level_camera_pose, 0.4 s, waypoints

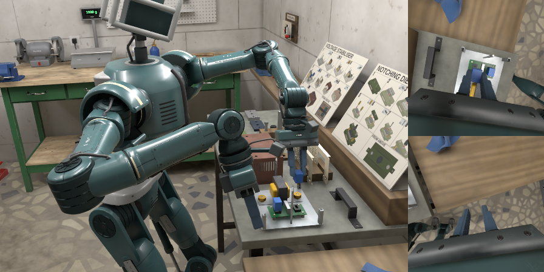R 88 473 680, 28 94 -20, 0 -21 -98, 27. L 244 529 983, 2 95 -30, -100 0 -8, 20. Base. Camera 1524, -2 38 92, 100 4 0
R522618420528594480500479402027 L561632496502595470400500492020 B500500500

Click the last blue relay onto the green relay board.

L561647495503595470400500491011
